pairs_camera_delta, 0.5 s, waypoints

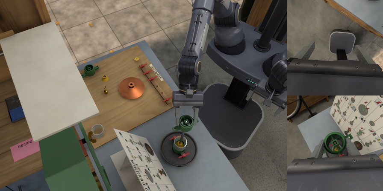R 166 103 1126, 0 95 32, -100 0 0, 57. L 474 39 1156, 0 52 85, -78 -53 33, 110. Base. Camera 1306, 0 -52 -85

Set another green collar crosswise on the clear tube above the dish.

R: position x=+0 y=+57 z=+93 grip=-10 | L: position x=+0 y=+0 z=+0 | base forward=+0 left=+0 turn_left=+0.0
